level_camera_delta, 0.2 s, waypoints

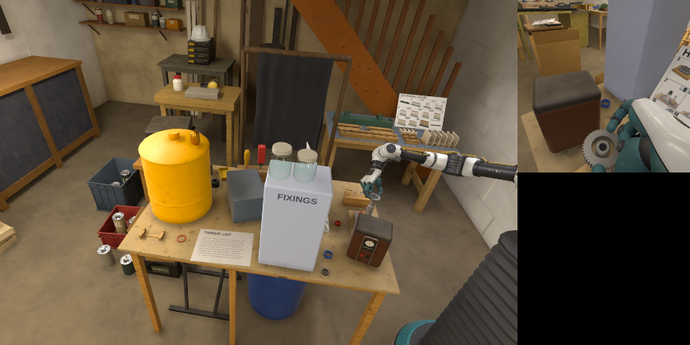R 590 842 1033, 21 83 -52, -89 -6 -45, 28, tips 16 18 107, 17 77 108, 7 45 62, -10 43 56, -22 42 51. Base. Camera 1038, 3 57 82, 100 -5 0

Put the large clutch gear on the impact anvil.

R501523500500500500485t500508498i501490497m500500500r500500500l500500500 B500500500
